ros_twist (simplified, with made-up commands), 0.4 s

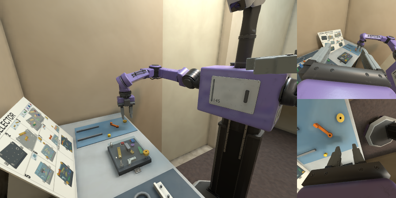R 434 -432 82, 0 1 -100, -93 37 0, 37. L 446 145 402, 39 -92 -9, -92 -39 -3, 94. Base. Camera 822 230 429, -61 -73 -31, -76 65 -2

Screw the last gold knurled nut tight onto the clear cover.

right_twist: {linear: {x: -0.046, y: -0.141, z: -0.012}, angular: {x: -0.01, y: 0.00, z: 1.32}}
right_gripper: {position: 0.037}
left_twist: {linear: {x: 0.000, y: 0.000, z: 0.000}, angular: {x: 0.00, y: 0.00, z: 0.00}}
left_gripper: {position: 0.094}
cmd_vel: {linear: {x: 0.000, y: 0.000}, angular: {z: 0.000}}
